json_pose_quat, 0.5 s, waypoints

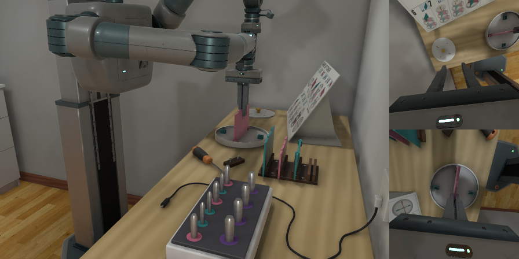R 467 204 111, 1 0 -100, -100 -6 -1, 4. L 381 519 270, 0 0 -100, 0 -100 0, 48. Base. Camera 877 -943 456, -45 83 -32, 88 47 -1
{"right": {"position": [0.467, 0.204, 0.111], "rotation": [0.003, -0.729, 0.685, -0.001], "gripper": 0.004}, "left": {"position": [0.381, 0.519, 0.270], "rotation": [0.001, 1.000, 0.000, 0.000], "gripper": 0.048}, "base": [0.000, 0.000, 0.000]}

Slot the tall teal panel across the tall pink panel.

{"right": {"position": [0.467, 0.204, 0.112], "rotation": [0.002, -0.729, 0.685, 0.000], "gripper": 0.022}, "left": {"position": [0.381, 0.520, 0.270]}}
